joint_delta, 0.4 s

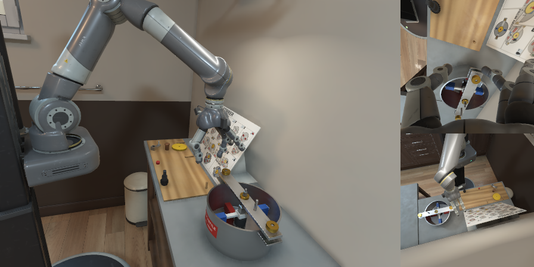R joints -7 25 -50 108 5 66 -67, 484 -276 187, 3 -1 -100, 100 -6 3, 66, tips 0 -46 176, 30 123 159, 0 44 178, -30 125 157. Torso joints 778. Camera 24 -788 525, 58 73 -36, 80 -59 9

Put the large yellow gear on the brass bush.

R395460543575489428543501t500500500i500502498m500501500r500499500
